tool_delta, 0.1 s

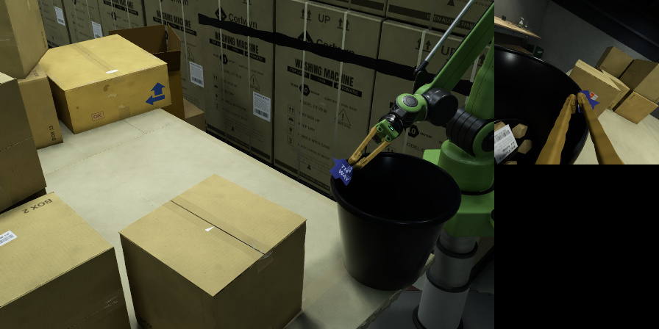R 271 709 1117, -65 20 -73, -65 -65 40, 0. Camera 1912, -1 54 84, 100 2 0

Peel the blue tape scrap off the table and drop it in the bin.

R503503499
